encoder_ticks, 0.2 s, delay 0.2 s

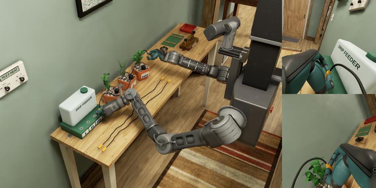R joints 40 34 -29 86 -1 -51 121, 773 -322 155, 83 39 -40, 43 -90 2, 2, tips 19 34 107, 19 56 108, 7 45 62, -11 43 56. L joints 46 8 -33 70 -30 -84 134, 763 235 92, 81 4 -59, 3 -100 -3, 3, tips 17 -34 106, 18 -58 108, 7 -45 62, -10 -43 55. Torso joints 304. Base. Camera -135 1182 1239, 42 -66 -63, -85 -53 -2
2501,2433,1718,3030,2040,1465,3427,2,19,34,107,19,56,108,7,45,62,-11,43,56,2570,2135,1672,2842,1701,1095,3567,3,17,-34,106,18,-58,108,7,-45,62,-10,-43,55,304,0,0,2048

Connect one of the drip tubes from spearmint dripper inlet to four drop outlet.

2505,2413,1722,3011,2016,1472,3448,0,21,46,102,21,43,99,7,45,62,-10,43,55,2580,2121,1676,2813,1693,1102,3597,0,19,-47,99,21,-45,100,7,-45,62,-10,-43,55,304,0,0,2048
